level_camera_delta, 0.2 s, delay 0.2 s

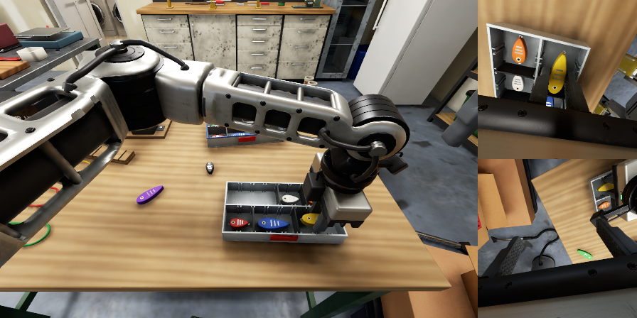R 308 137 168, 0 100 0, -98 0 18, 110. L 151 343 187, 0 100 0, -3 0 -100, 23. Base. Head 6 45. Camera 1225, 0 70 71, 100 0 0

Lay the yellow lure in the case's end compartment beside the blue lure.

L500523499500500500494 E499500
